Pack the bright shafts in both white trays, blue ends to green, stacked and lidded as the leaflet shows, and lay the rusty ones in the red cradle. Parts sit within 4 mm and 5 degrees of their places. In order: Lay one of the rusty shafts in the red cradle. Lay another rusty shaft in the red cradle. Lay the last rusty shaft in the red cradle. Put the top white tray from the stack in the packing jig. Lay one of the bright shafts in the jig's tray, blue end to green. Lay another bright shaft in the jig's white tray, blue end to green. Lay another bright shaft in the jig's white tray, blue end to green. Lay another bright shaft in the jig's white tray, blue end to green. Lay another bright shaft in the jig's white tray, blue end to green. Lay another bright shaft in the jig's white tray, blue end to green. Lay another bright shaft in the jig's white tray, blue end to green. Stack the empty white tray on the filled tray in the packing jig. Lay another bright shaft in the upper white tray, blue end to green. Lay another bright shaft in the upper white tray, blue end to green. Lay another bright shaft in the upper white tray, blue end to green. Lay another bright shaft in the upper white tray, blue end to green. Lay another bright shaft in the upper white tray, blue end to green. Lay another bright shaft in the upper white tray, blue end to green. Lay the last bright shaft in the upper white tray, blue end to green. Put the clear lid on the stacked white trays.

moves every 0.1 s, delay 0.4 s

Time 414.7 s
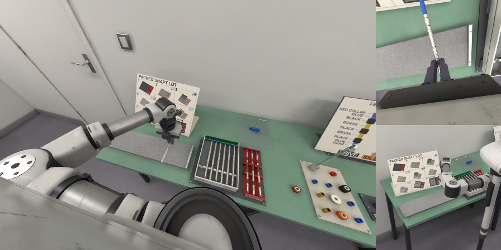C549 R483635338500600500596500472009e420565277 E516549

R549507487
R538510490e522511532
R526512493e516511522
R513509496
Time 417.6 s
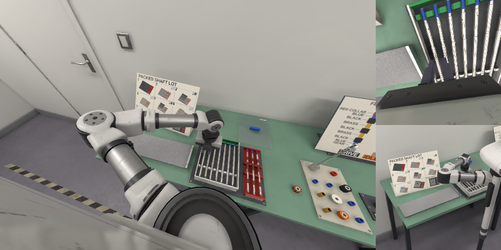C549 R527639331500600500594500467028e442567311 E516549

R552498530500531500500
R551499530501532499500
R551500530501532499500
R551502530501533500500
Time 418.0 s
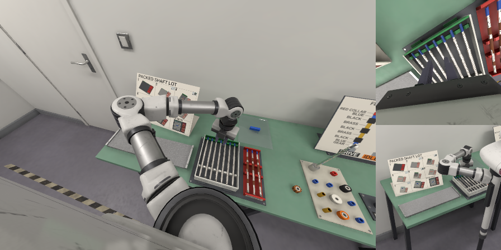C549 R547635342500600499578500438028e462567325 E516549

R551504530500533500500
R551505530500532499500
R551506530501529499500
R551508530501527500500
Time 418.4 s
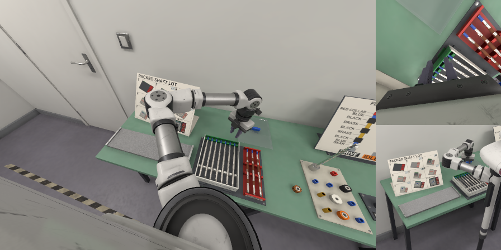C549 R568635354500600499543500410028e484569333 E516549

R549511529501525500500
R545514527501521499500
R533517521501515499500
R520518514501510500500
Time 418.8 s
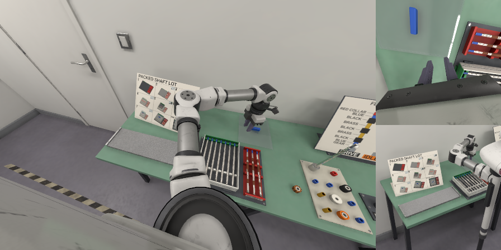C549 R589637366500600499501499400028e508572336 E516549

R509512508
hold
hold
hold
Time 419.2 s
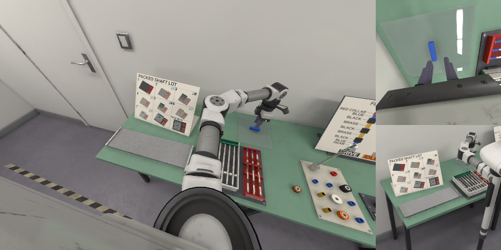C549 R606643375500600499474499403028e528577332 E516549

hold
R501509500
R501518501
R501524500
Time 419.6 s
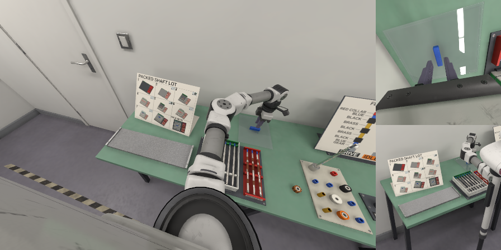C549 R607645376500600500472500404028e529578332 E516549

R500523501
R500517500
R500511500
hold
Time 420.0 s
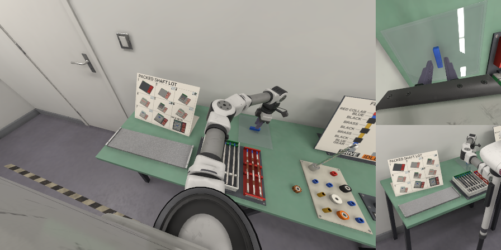C549 R607650377500600500472500404028e530581332 E516549

R500502500
hold
R500500500500500500472
R500500500
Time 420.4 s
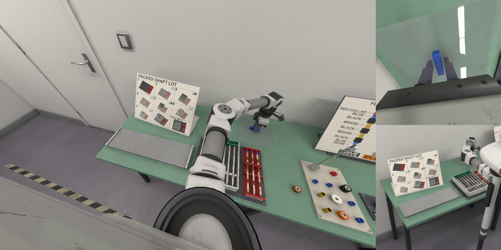C549 R607656377500600500472500404028e531584331 E516549

hold
hold
hold
hold
hold
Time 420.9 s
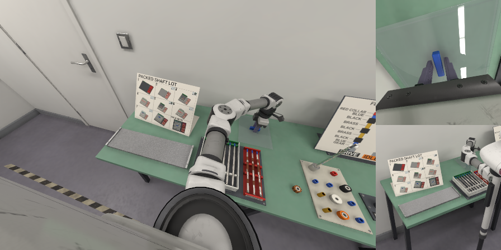C549 R607656377500600500472500404017e531584331 E516549

hold
R500489500
R500477500
R500463500
R497457498
R485463489
R471475477
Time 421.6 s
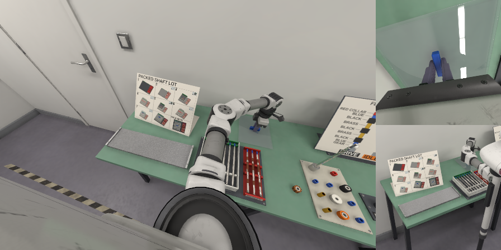C549 R607654376500600500472500404016e530581331 E516549

R462486470
R460491468e446495505
R459494467
R459496467
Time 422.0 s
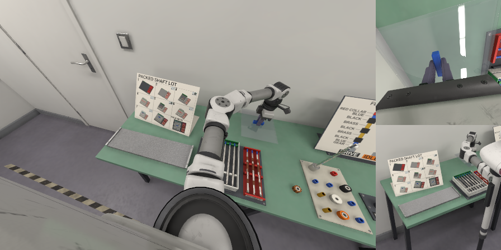C549 R604639374500600500472500404016e520573334 E516549

R459496466
R459498466
R459498467
R459499467
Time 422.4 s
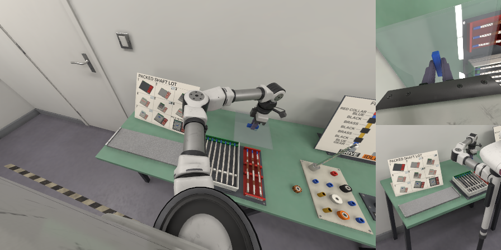C549 R587635361500600501472501404016e498571335 E516549

R459499466
R459500466
R460500467
R460501467e460502481
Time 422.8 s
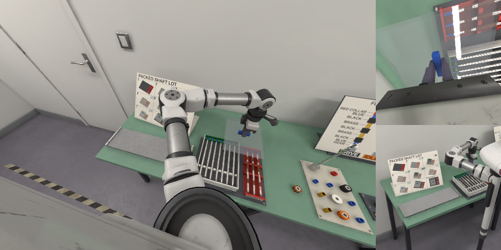C549 R571634347500600501472501404016e479568332 E516549

R461503468
R464505470
R472506477
R481507484499500500500
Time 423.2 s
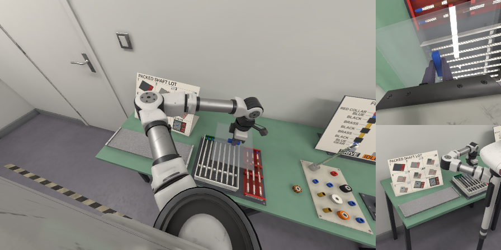C549 R554634334500600501472501404016e462568325 E516549

R490505491
hold
hold
hold
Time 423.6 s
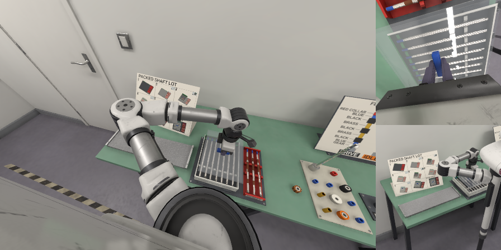C549 R540637323500600500472500404016e450569318 E516549

R500504501
R499508501500499500500
R500510501
R500508500
R500506500
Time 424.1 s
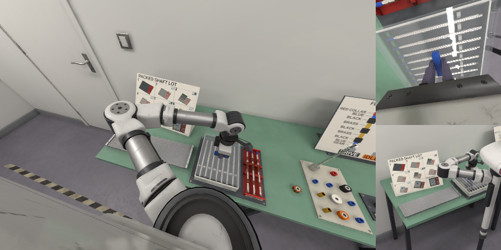C549 R539637322500600500472500404016e449569317 E516549

R500505500
R500503500
R500502499
R500501499
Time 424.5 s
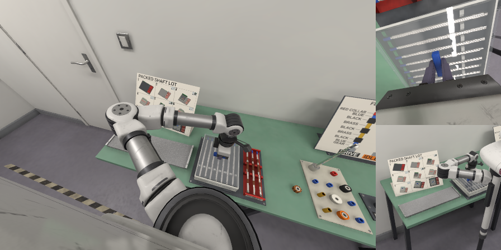C549 R539641322500600500472500404016e449571317 E516549

hold
R500500501
R499500502
hold
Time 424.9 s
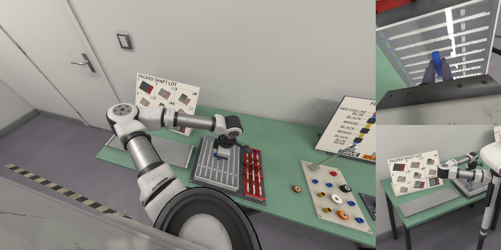C549 R539643322500600500472500404016e449572317 E516549

R500500500
hold
hold
R500501500500500500514
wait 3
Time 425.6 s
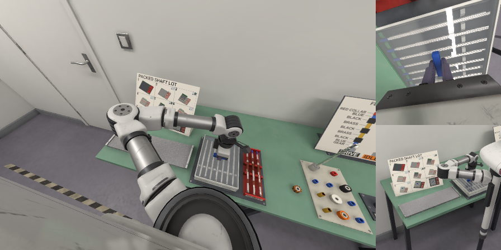C549 R539643322500600500472500404016e449572318 E516549

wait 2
R500499500
R500489500
R498478501500500500540
R489468504
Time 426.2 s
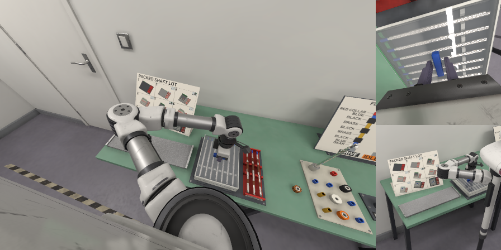C549 R539643322500600500472500404029e449572318 E516549

R477464507
R465466510
R457472513e466492464
R452478514e465498460
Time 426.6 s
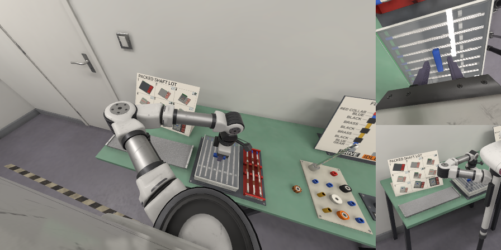C549 R537635323500600500472500404058e447567315 E516549

R450482515
R451485515
R454488514
R462491512
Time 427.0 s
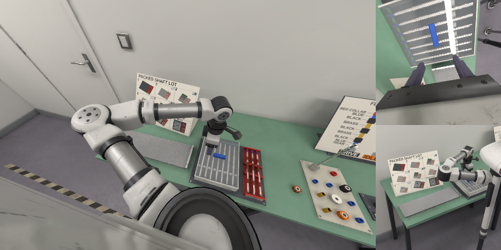C549 R521623328500600500472500404070e434563301 E516549

R472495508
R485497504
hold
hold
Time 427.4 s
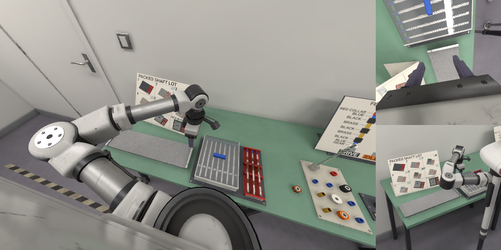C549 R502617333501600500472500404070e424563287 E516549

hold
hold
hold
hold
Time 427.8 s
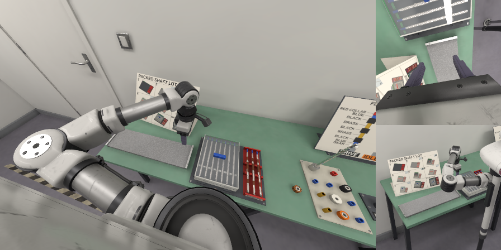C549 R498617334500600500472500404070e423563284 E516549

hold
hold
hold
hold
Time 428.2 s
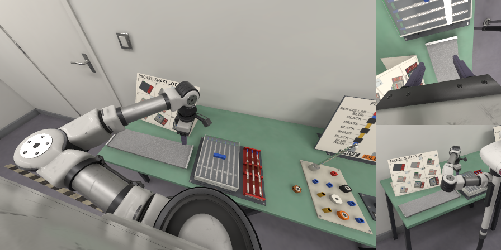C549 R498617334500600500472500404070e423563284 E516549

hold
hold
hold
hold
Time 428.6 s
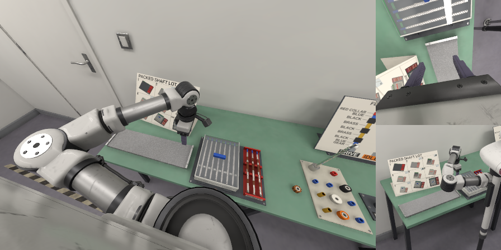C549 R498617334500600500472500404070e423563284 E516549

done
